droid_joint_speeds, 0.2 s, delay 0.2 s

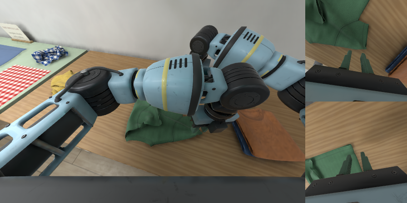R joints 119 30 -83 80 71 -91 73, 651 -202 877, 24 -12 -96, -41 -91 1, 28. L joints 117 -15 -82 87 85 -99 107, 361 -167 878, 0 0 -100, 10 -99 0, 28. Torso joints 332. Base. Head 0 52. Camera 213 -1 1226, 62 0 -79, 0 -100 0

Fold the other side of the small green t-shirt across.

[0.00, -0.01, 0.00, 0.00, 0.00, 0.00, 0.00, 0.74, 0.00, 0.01, 0.00, 0.01, 0.00, 0.00, 0.00, 0.75, 0.000, -0.001, -0.099, 0.17, 0.00, 0.00]
